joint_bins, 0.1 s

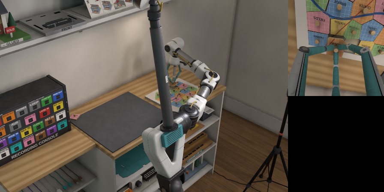R joints 113 77 -83 78 89 -104 -71, 561 -661 61, 6 1 -100, 30 95 3, 8, tips 0 -10 199, 8 5 199, -10 5 199. Torso joints 195. Base. Camera -839 1088 1332, 59 -61 -53, -72 -69 0

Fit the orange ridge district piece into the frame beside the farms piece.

127 130 128 130 128 131 129 0 128 128 128 128 128 128 128 128 128 128 128 128 128
